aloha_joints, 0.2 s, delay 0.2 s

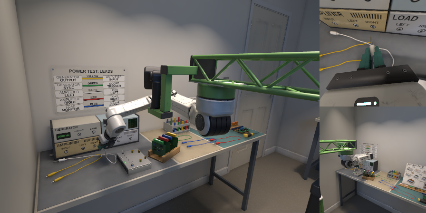R joints 13 94 -101 102 -130 68 83, 834 311 73, 62 21 -76, 31 -95 -1, 14. Torso joints 336. Base. Camera -114 539 548, 82 -53 -24, -54 -84 4
[0.230, 1.638, -1.768, 1.784, -2.264, 1.189, 1.450, 0.14, 0.336, 0.000, 0.000, 0.000]

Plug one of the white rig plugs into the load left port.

[0.274, 1.632, -1.809, 1.792, -2.285, 1.349, 1.681, 0.00, 0.334, 0.000, 0.000, 0.000]
